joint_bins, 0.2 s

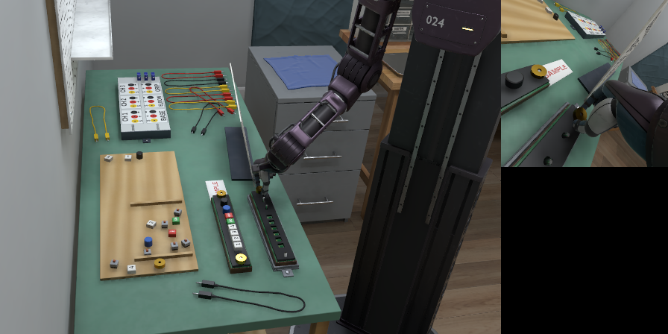R joints -20 7 13 78 -23 -77 122, 149 -360 43, 0 0 -100, -57 -82 0, 12, tips 13 22 104, 12 56 106, 5 38 53, -8 35 48, -18 34 43. Torso joints 909. Base. Camera 1223 225 896, -73 -42 -54, -54 84 7

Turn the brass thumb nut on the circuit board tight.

110 137 110 138 119 157 110 58 128 124 128 128 132 128 128 128 129 128 128 129 128 128 128 128 128 128 128
